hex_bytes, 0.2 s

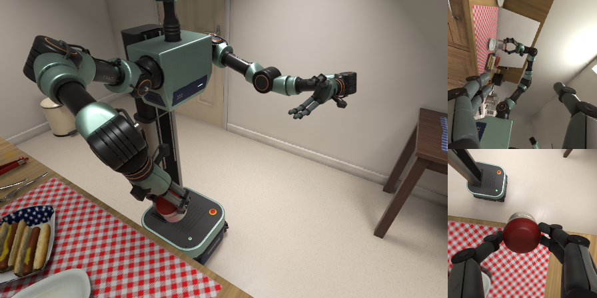R -124 475 430, 22 93 28, 92 -10 -37, 53, tips 0 -37 145, 12 33 147, -12 33 147. L 245 351 739, -79 -3 -61, 19 -96 -19, 105, tips 0 62 145, 12 -61 147, -12 -61 147. Camera 688, 1 59 80, 100 -1 0

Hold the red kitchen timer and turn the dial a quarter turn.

6E078095B89D65B788B128008008008007F27FA800800800800800800800800800291800800800800800800800800800
